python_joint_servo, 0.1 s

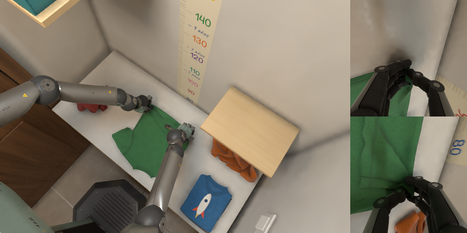R joints 33 8 -40 48 -13 -45 37, 692 -133 41, 47 0 -88, 86 21 46, 0, tips 0 -4 142, 23 2 144, 0 12 148, -23 1 144. L joints 65 10 -121 47 -27 -16 -47, 688 136 40, 47 -1 -88, 88 0 47, 0, tips 0 5 142, 23 -3 144, 0 -13 147, -23 -3 144. Torso joints 936. Base. Camera 376 -282 1176, 28 21 -94, 62 -79 1
right.servo_j([0.568, 0.142, -0.697, 0.841, -0.222, -0.793, 0.646])
right.gripper.move(0.000)
right.move_thumb(0.000, -0.004, 0.142)
right.move_index(0.023, 0.002, 0.144)
right.move_middle(0.000, 0.012, 0.148)
right.move_ring(-0.023, 0.001, 0.144)
left.servo_j([1.128, 0.178, -2.112, 0.817, -0.467, -0.285, -0.828])
left.gripper.move(0.000)
left.move_thumb(0.000, 0.005, 0.142)
left.move_index(0.023, -0.003, 0.144)
left.move_middle(0.000, -0.013, 0.147)
left.move_ring(-0.023, -0.003, 0.144)
torso.move(0.936)
base.move(0.000, 0.000, 0.000)

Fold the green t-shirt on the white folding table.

right.servo_j([0.533, 0.174, -0.697, 0.984, -0.215, -0.865, 0.662])
right.move_thumb(0.000, 0.002, 0.139)
right.move_index(0.023, 0.003, 0.144)
right.move_middle(0.000, 0.002, 0.144)
left.servo_j([1.188, 0.252, -2.103, 0.971, -0.479, -0.354, -0.808])
left.move_thumb(0.000, -0.002, 0.139)
left.move_middle(0.000, -0.002, 0.143)
